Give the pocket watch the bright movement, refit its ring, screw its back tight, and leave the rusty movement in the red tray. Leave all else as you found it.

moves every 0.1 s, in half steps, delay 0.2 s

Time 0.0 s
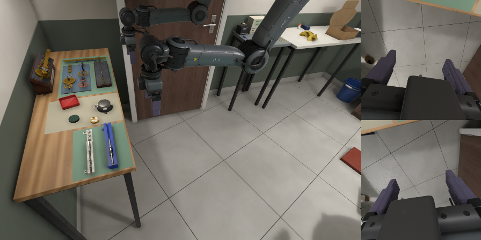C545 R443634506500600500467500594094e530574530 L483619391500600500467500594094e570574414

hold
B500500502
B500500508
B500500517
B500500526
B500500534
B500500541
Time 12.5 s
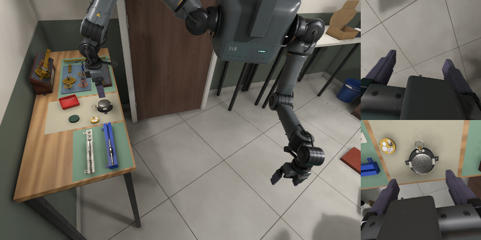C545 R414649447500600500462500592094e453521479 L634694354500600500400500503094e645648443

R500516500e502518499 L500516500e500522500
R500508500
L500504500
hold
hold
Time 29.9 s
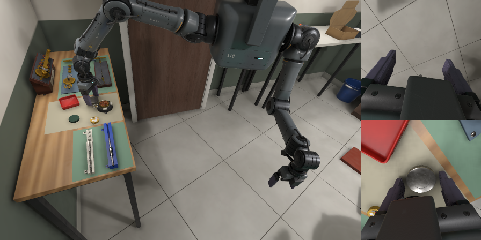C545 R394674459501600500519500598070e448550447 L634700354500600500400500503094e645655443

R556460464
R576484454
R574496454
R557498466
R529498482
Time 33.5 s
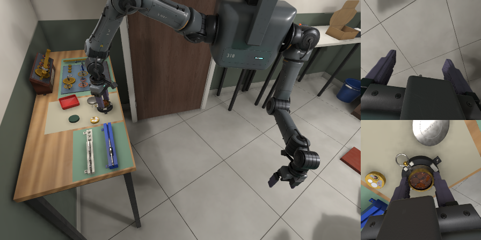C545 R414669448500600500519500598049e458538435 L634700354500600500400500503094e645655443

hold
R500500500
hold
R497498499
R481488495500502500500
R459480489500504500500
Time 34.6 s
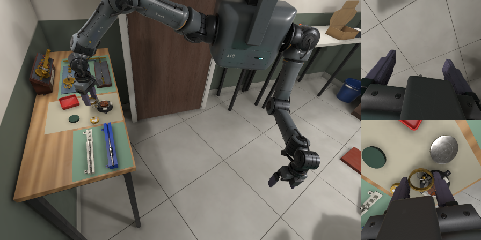C545 R397664443501600500524499597049e455540439 L634700354500600500400500503094e645655443

R478560494
R496550500
R500526500500500500512
R499508498
hold
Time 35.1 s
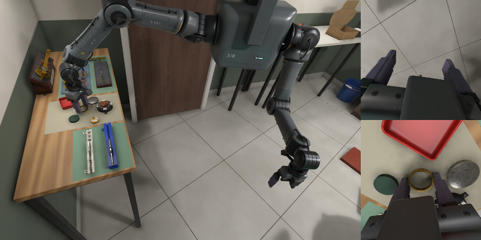C545 R388675441500600500528500596049e448554445 L634700354500600500400500503094e645655443

hold
R501500502
hold
hold
hold
R500486500
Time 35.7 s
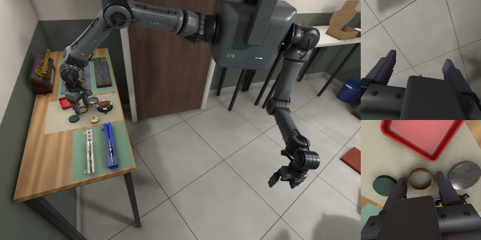C545 R387676440501600500527500596061e447555445 L634700354500600500400500503094e645655443

R502468499
R509452501500504500500
R522446506500508500493
R551460514500518500500
R576482521500530500500
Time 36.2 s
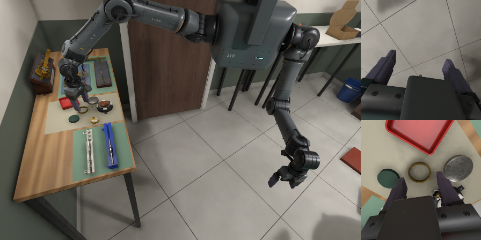C545 R389668441500600500529500596061e449549444 L634700354500600500400500503094e645655443

R585494523502534499500
R583498524502532499500
R568498518500526500500
R548498513500518500500
R526498506501510497500
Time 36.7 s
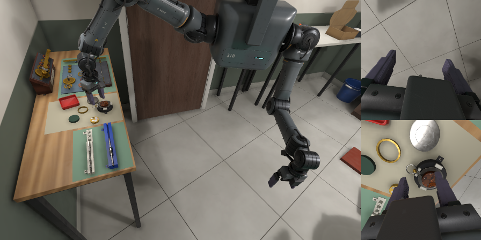C545 R409664446500600500554500584054e457535442 L634700354500600500400500503094e645655443

hold
R500500500500500500500
hold
hold
R498518501
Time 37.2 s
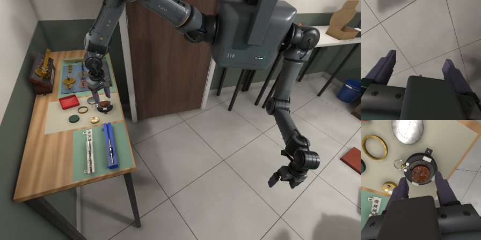C545 R414664448500600500559500581054e459531442 L634700354500600500400500503094e645655443

R498534501
R501534502
R500522500
R499512498
hold
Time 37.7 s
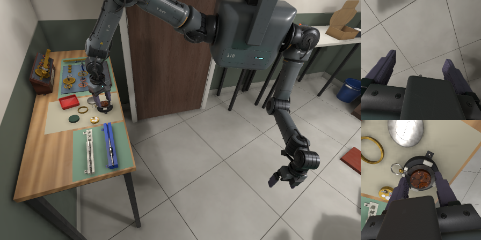C545 R414670448500600500559500581054e457535442 L634700354500600500400500503094e645655443

R500500500
R500500500500500500460
R500500500500500500460
R500500500500500500460
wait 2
R500500500500500500460
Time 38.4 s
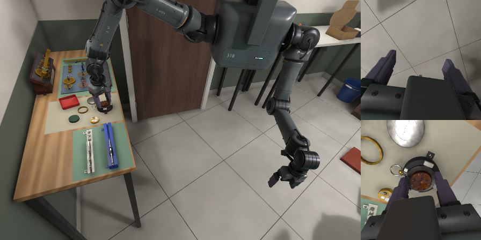C545 R414670448500600500559500581053e456536442 L634700354500600500400500503094e645655443

hold
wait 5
R500490500
R496480502
R477470503500504500500
R452466505500510500500
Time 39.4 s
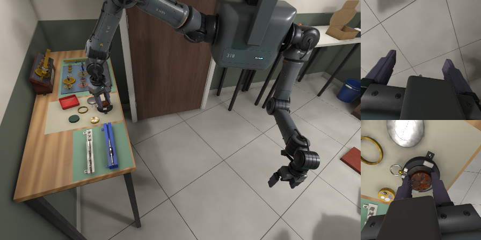C545 R414670448500600500559500581040e456536442 L634700354500600500400500503094e645655443

R423478508500516500500
R403494512500522500500
R396502515500524500500
R395502513500522500500
R394502511501522502500
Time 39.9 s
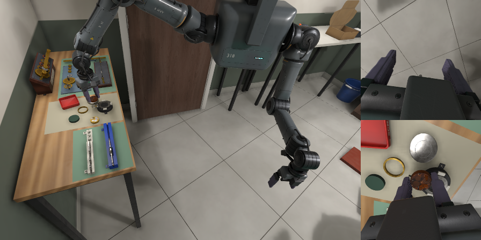C545 R398664449501600500568499573040e453538448 L634700354500600500400500503094e645655443

R398502510501522502500
R415502509499518503500
R436502507499514503500
R465500504
hold
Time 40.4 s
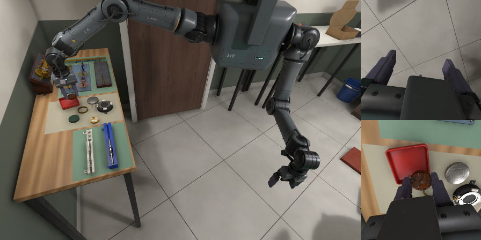C545 R371664452501600500581499558040e443556459 L634700354500600500400500503094e645655443

hold
R500500500500500500500
hold
R500502500
R498516501
R496530502
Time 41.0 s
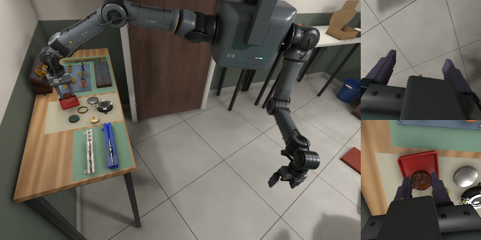C545 R366664453500600500583500555040e442561461 L634700354500600500400500503094e645655443

R498540501
R500540500
R498530501
R498516501500502500510
R498506501500502500509
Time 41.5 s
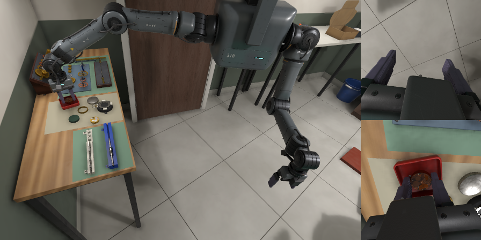C545 R366673453500600500583499555040e441568462 L634700354500600500400500503094e645655443

R500502500
hold
hold
hold
hold
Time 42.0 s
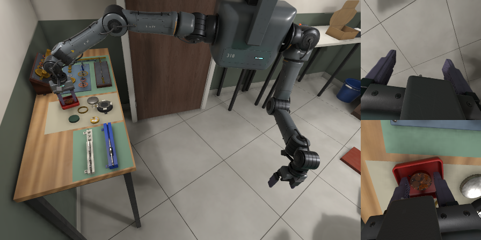C545 R366675453500600500584500555049e441570462 L634700354500600500400500503094e645655443

hold
R499484498
R503468497500498500500
R513456488500492500500
R528454480500484500505
R550470464500472500500
R570490450500464500500
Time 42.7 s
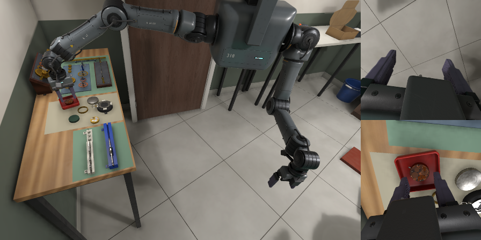C545 R368667451500600500581500558049e441563461 L634700354500600500400500503094e645655443

R578502442499460498500
R578502442501458497500
R578502442502458499500
R578502442500458500500
R579502444499458498500
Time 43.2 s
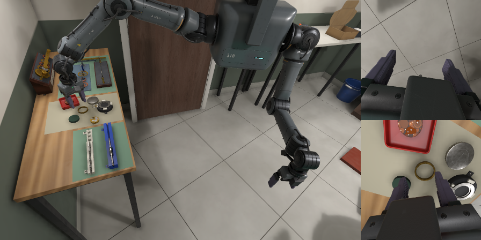C545 R387665437500600500556500583054e449547447 L634700354500600500400500503094e645655443

R573502446499460498500
R558502457500468500500e525476477
R543502467500478500500e514480497
R523500482499488498500e505490502
Re501498502
